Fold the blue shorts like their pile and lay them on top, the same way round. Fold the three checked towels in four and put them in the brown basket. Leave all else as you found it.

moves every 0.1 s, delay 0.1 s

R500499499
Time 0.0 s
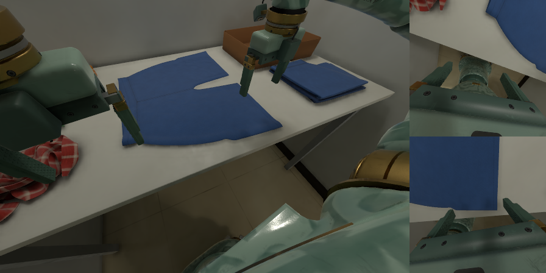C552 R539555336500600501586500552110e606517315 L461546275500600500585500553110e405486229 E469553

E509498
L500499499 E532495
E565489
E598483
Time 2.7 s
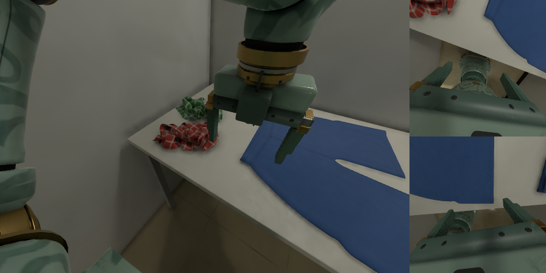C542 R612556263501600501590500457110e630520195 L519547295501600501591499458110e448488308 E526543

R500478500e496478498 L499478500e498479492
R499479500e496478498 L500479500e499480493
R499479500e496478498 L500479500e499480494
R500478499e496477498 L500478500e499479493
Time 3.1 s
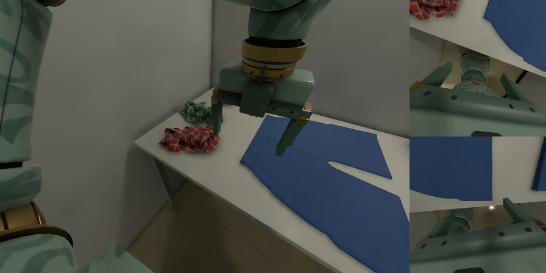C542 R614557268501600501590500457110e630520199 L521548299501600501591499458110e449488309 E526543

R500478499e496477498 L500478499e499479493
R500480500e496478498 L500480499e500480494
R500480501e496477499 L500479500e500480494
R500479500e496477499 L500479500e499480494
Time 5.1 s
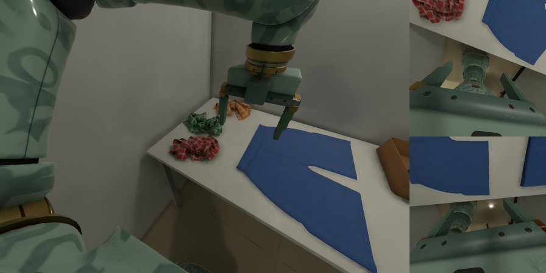C543 R618560285501600501592500461110e632520215 L523551312501600500592499462110e451491312 E523543

E378523
E373524
E386521
E415516
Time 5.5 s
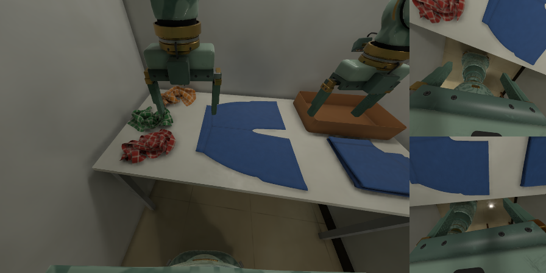C548 R581558332500600501600500506110e625518275 L484549314501600500600499507110e419489282 E497548

E450509
hold
hold
hold
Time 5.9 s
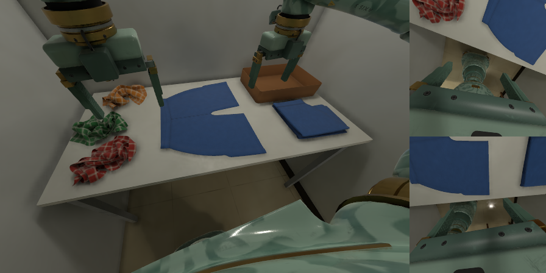C551 R549557351500600501594500534110e606517310 L461548306500600500594499535110e408488257 E480552

hold
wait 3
B502499500
B504498501
B506496501
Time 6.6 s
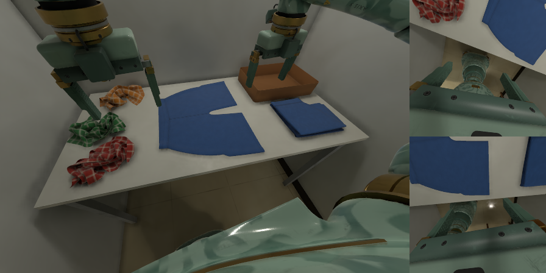C551 R548557352500600501594500535110e606517311 L460548306500600500593499536110e408488257 E480552

B509495502
B511493502
B513492502
B515491503
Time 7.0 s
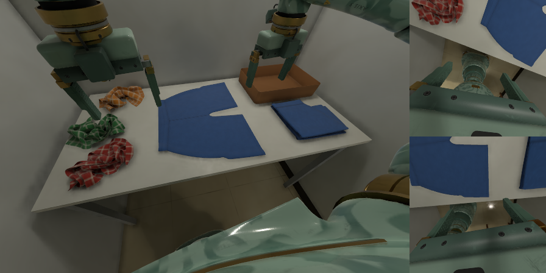C551 R548557352500600501594500535110e606517311 L460548306500600500593499536110e408488257 E480552

B517490504
B519489504
B521488504
R500500500 B523487504
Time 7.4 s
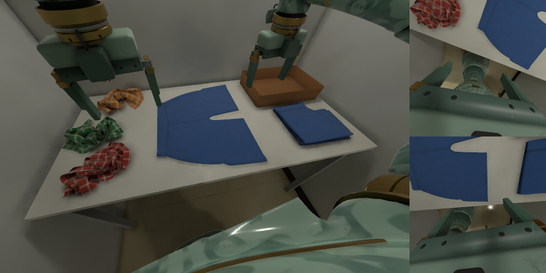C551 R548557352500600501594500535110e606517311 L460548306500600500593499536110e408488257 E480552

B524486504
B525485504
B526485505
B527484505
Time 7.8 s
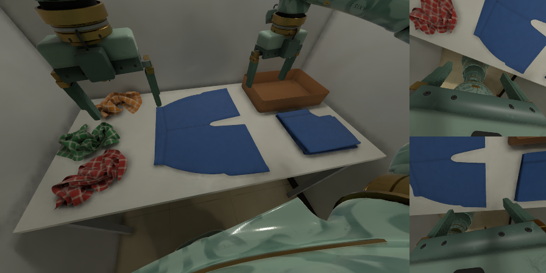C551 R548557352500600501594500535110e606517311 L460548306500600500593499536110e408488256 E480552

B527484505
B528483505
B528483506
B528484506
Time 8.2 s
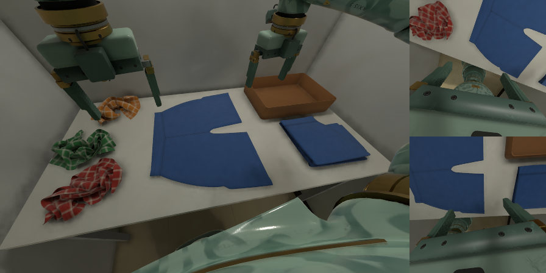C551 R548557352500600501594500535110e606517311 L460548306500600500593499536110e408488256 E480552

B528484505
B528484505
B528484505
B527484505
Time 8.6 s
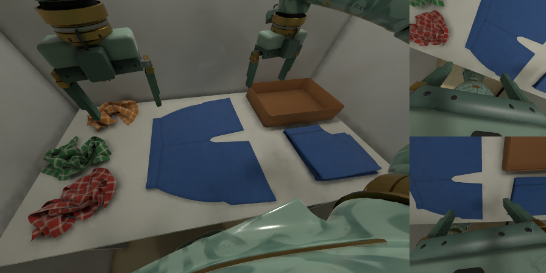C551 R548557352500600501594500535110e606517311 L460548306500600500593499536110e408488256 E480552

B525485505
B524486505
B523487504
B521487504
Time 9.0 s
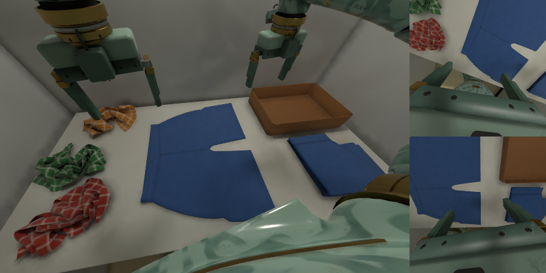C551 R548557352500600501594500535110e606517311 L460548306500600500593499536110e408488256 E480552

B519488504
B518489503
B517490503
B514492503
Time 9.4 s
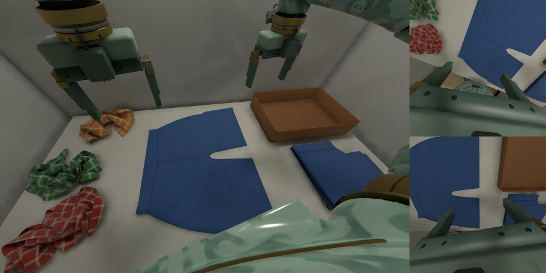C551 R548557352500600501594500535110e606517311 L460548306500600500593499536110e407488256 E480552

B512493502
B510494501
B508495501
B505497501
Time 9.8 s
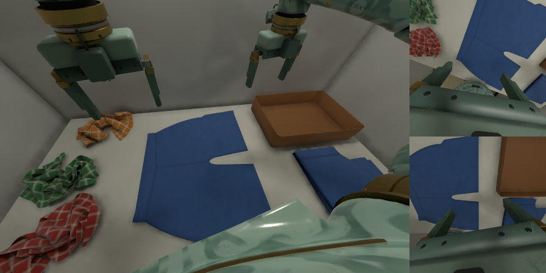C551 R548557352500600501594500535110e606517311 L460548306500600500593499536110e408488256 E480552

hold
hold
hold
hold
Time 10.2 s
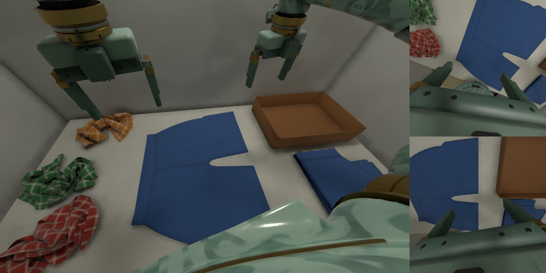C551 R548557352500600501594500535110e606517311 L460548306500600500593499536110e408488256 E480552

hold
R498507505501497501496 L498508505501504500496
R496514509502495502493 L495516510502508499493
R494518513502493502500 L493521514503511499500
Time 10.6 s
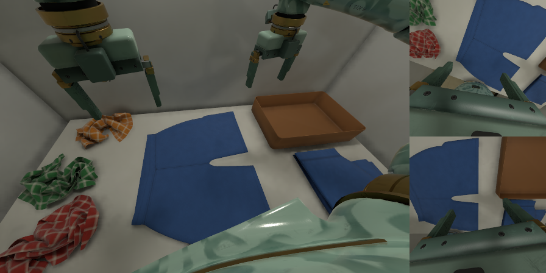C551 R547558352499600502593500537106e606518311 L460549307500600501594499534106e407489257 E480552

R494519514502493502495 L493521516503511499495
R494520514502492502500 L493523516503512499500
R494521514503492502495 L493524516504513499495
R493523516503491503500 L492526518504514499500
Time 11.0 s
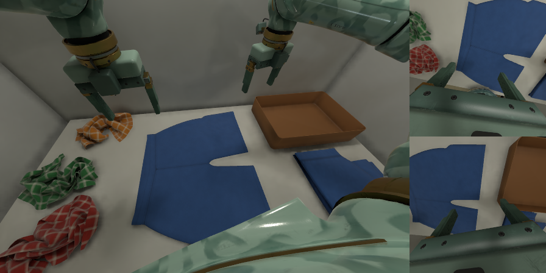C551 R545567358496600504589502546098e604523314 L457559313502600504598497518098e403498262 E480552

R492525518503490503493 L491528519504515499493
R492526519503490503500 L491531521504516499500
R492528520503489503494 L491532522505516499494
R491529520504489503500 L491533523505517498500
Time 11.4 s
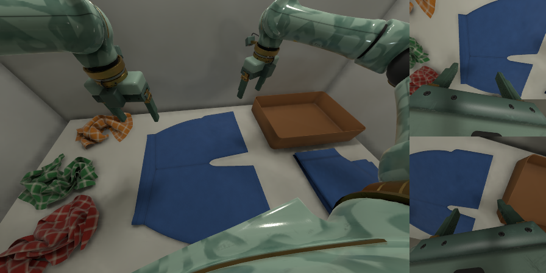C551 R542577366492599506581503559086e602529317 L453571322505599509600495495086e399511266 E480552

R490530521504488504494 L490534524506518498494
R490530521504488504500 L490534524506518498500
R491530521504488504494 L490535523505518499494
R492529521504489503500 L490534522505517499500
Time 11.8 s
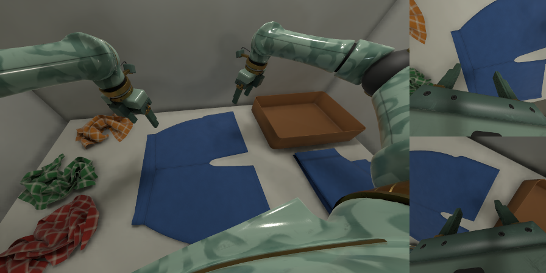C551 R538590375486599509569504572074e597536320 L449586332511598514595494469074e397526269 E480552

R491528521504489503494 L491532522505517499494
R491527519504490503500 L491530521505516499500
R492526518503490503496 L492529521505515498496
R493524516503491503500 L493527519505514498500
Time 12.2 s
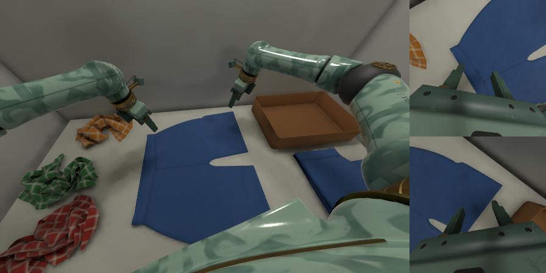C551 R534603384480597511557503582062e591544323 L444601341516597517584496446062e398540271 E480552

R493522515503492503496 L493525518505514499496
R494519514503493502500 L494522516504512499500
R494518513503493502496 L495521515504511499496
R494517512503493502500 L495519514504510499500
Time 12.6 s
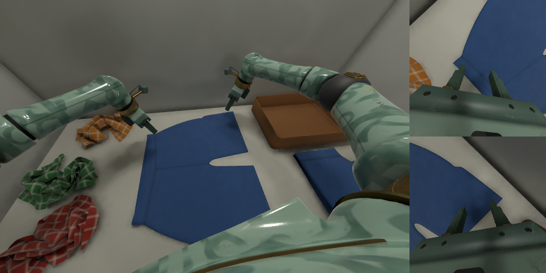C551 R531613391475596511546502589054e584550325 L441612349521596518571498430054e402550272 E480552

R495516511502494502500 L495517512503510500500
R497509507501496501500 L497510508502506500500
hold
hold
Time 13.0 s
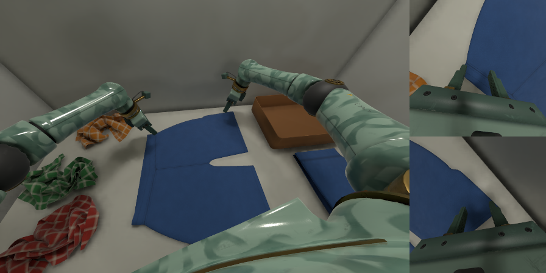C551 R529619395472595511537501593050e578555326 L439619353524595518561500421050e407555274 E480552

hold
hold
hold
hold
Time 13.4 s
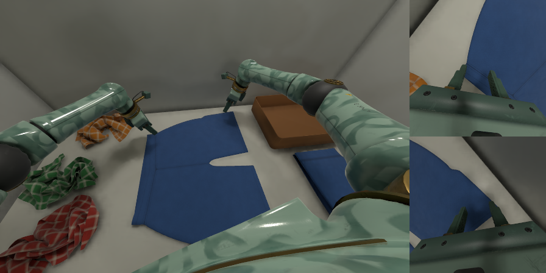C551 R529619395472595511537500593050e578555326 L439619354524595519561500421050e407555274 E480552

L500499499
hold
R500499500
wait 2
R503508501 L498508500
R505517502 L496517501
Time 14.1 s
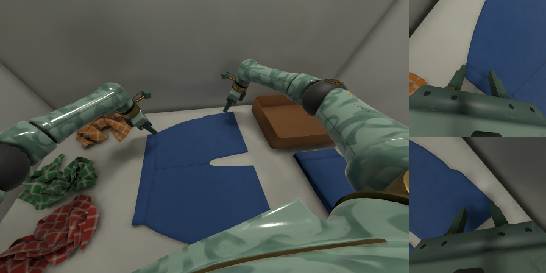C551 R529619395472595511537500593050e577555326 L439619354524595519561500421050e407555274 E480552

R506522503 L495522501
R506521504501500501500 L495521501
R507521503 L495521500
R506519503 L495519500
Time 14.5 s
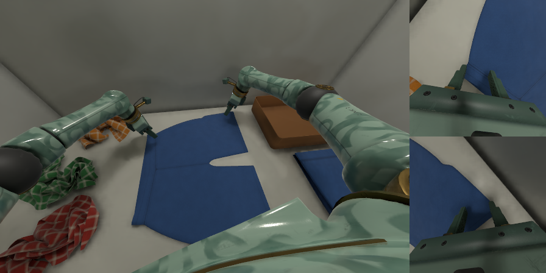C551 R531627397471595511537500593050e575559325 L437627354524595519561500421050e409560274 E480552

R504512502 L497512500
hold
L500499500
hold
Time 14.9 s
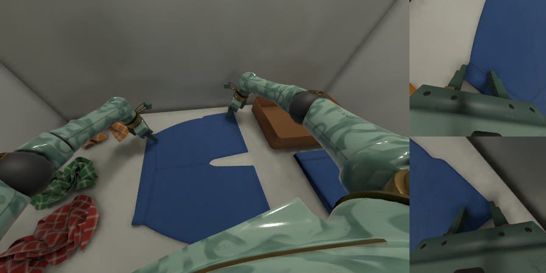C551 R533633398471595512537500593050e572562325 L436633354524595519561500421050e412563274 E480552

hold
hold
R500500499 L500500499
R500502500 L500502500
R499503500 L501503500
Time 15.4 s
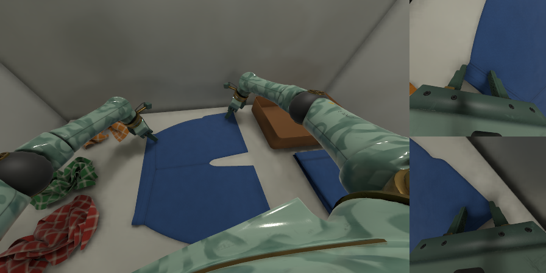C551 R533633398471595512537500593050e572562325 L436633354524595519561500421050e412563274 E480552

R499502500 L501502500
R499502500 L501502500
R499502500 L501502500
R499502500 L501503500
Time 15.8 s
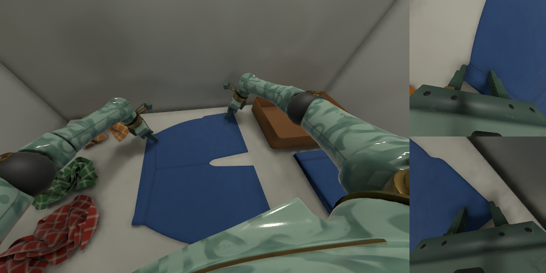C551 R532634398471595512537500593050e570562325 L436634355524595519561500421050e413563275 E480552

R500502500 L501503500
R499502500 L501503500
R499502500500500500495 L501502501500500499495
L501503501
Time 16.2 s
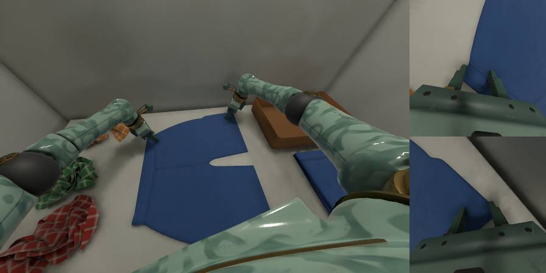C551 R532635398471595512537500593050e569563325 L436636355524595519561500421050e414564275 E480552

R500502499500500499497 L501503501
L501503500500500501497
R500503500500500500500
L500502500500500500500
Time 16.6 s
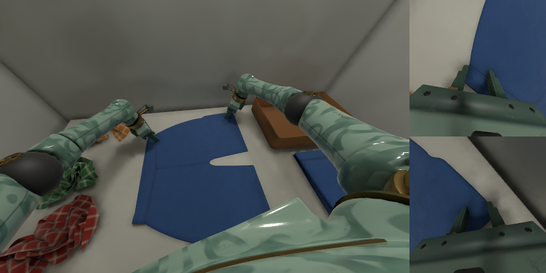C551 R532635398471595512537500593042e569563326 L436636355525595519561500421042e415564276 E480552

R500503500500500500497 L500503500500500500497
hold
R500502500500500500497
R500503500
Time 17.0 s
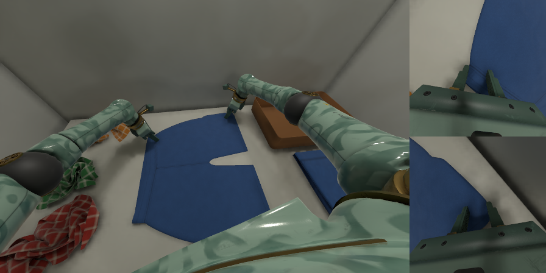C551 R532635398471595512537500593040e569563326 L436636355524595519561500421039e415565276 E480552

hold
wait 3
R500503500500500499503
hold
hold
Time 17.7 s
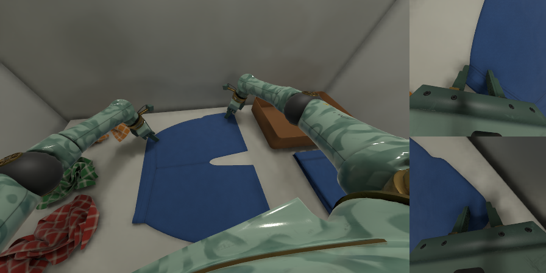C551 R532635398471595512538500593037e569563326 L436636355524595519561500421039e415564276 E480552

hold
hold
hold
R500503500500500500497
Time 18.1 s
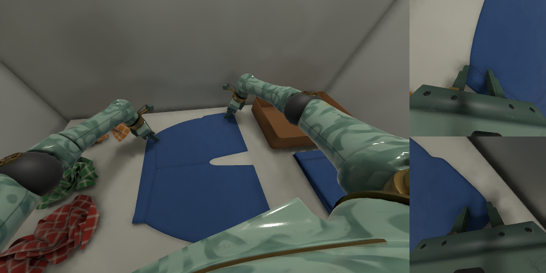C551 R532635398471595512538500593040e568563326 L436636355524595519561500421039e415564276 E480552

hold
hold
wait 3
R501503500500500500503
hold
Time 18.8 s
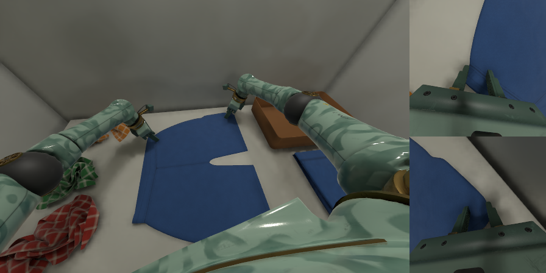C551 R532635398471595512538500593037e568563326 L436636355524595519561500421039e415564276 E480552

R500503500
R500503500500500499497
hold
hold
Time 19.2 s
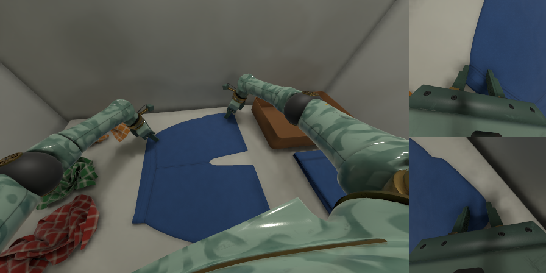C551 R532635398471595512538500593037e568563326 L436636355524595519561500421039e415564276 E480552

hold
L500504500
hold
L500503500
R500504500
hold
R500503500
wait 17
R500504500500500500496 L500504500500500500494
hold
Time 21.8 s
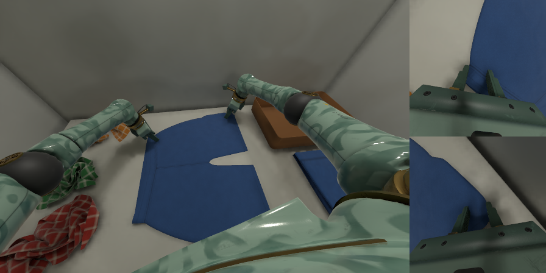C551 R532635398471595512538500593037e568563326 L437636356524595519561500421039e415564276 E480552

R501503500 L500503499
hold
R500504500500500500495 L500503500500500500495
hold
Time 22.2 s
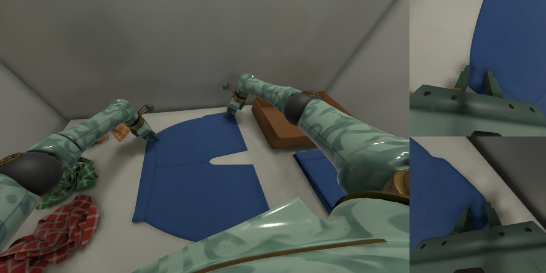C551 R532635398471595512538500593034e569563326 L437636355525595519561500421033e415565276 E480552

R501503500500500499497 L499504500499500500497
hold
R501504500500500500496 L499503499500500500496
hold
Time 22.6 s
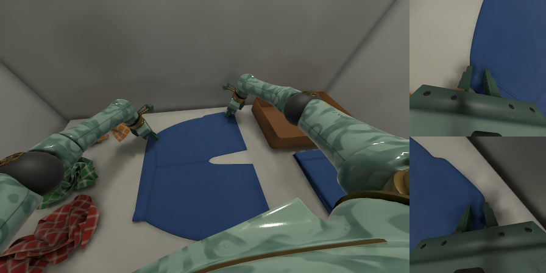C551 R532635398471595512538500593026e568563326 L437636356525595519561500421026e415565276 E480552

R501503500500500499494 L499504500500500501494
hold
R501504500500500499494 L499504499499500501494
hold
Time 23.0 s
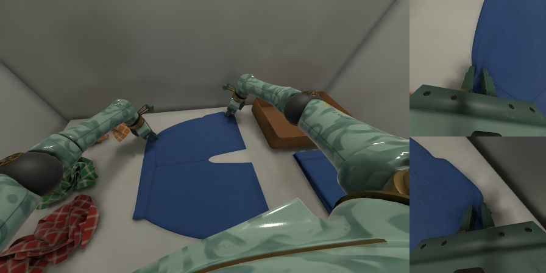C551 R532635398471595512538500593017e568563326 L437636356525595520561500421017e415565276 E480552

R501504500500500500497 L498503500500500500497
R501503500
R501503500500500499497 L499504500500499500497
hold
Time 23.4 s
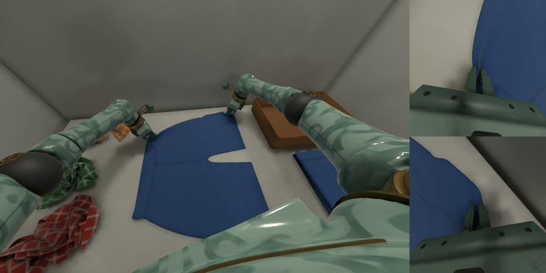C551 R532635398470595512538500593008e569563326 L437636356525595519561500421009e415565276 E480552

L498504499499500501500
R500504500
hold
L498504499500500501490
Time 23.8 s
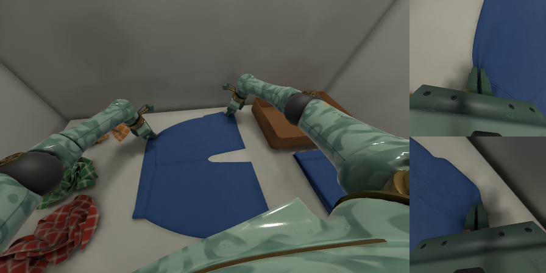C551 R532635399471595512538500593004e568563326 L437636356525595519562500421005e415565276 E480552

hold
R501503500
hold
hold
R501504500
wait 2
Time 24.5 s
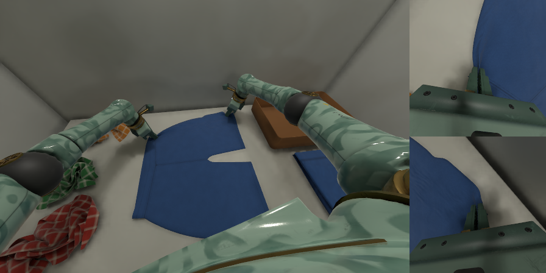C551 R532635398471595512538500593004e568563326 L437636356525595520561500421004e415565276 E480552

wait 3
R501503500
hold
L499504499
R500504500
hold
hold
R501503500
hold
R500504500
hold
hold
R501503500
hold
R501504500
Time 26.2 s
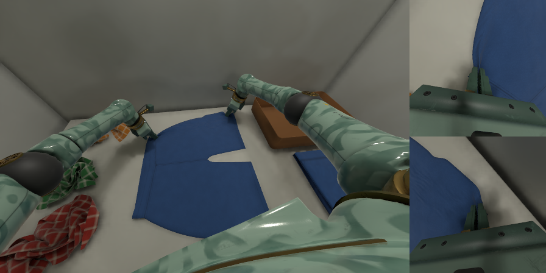C551 R532635399471595512538500593004e568563326 L437636356525595520562500421004e415565276 E480552

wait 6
R501503500
hold
hold
R500504500
hold
R501503500
hold
R501504500
hold
hold
hold
hold
hold
R501503500
hold
hold
R500504500
hold
R501503499
hold
R501504500
